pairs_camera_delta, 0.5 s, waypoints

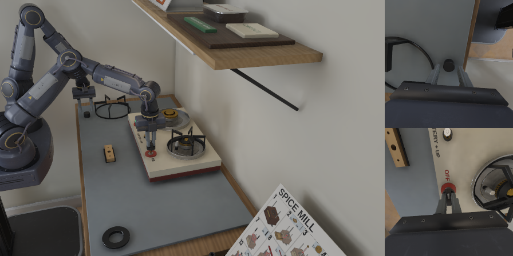R -168 60 1278, -4 87 50, 94 -13 31, 11. L -562 -100 1676, -5 87 50, -95 12 -30, 44. Base. Camera 827, 4 -87 -50

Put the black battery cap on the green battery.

R: position x=-1 y=+3 z=+4 grip=-11 | L: position x=-1 y=+11 z=+6 rotation rx=-0.5 ry=-0.5 rz=-0.2 | base forward=+0 left=+0 turn_left=+0.0
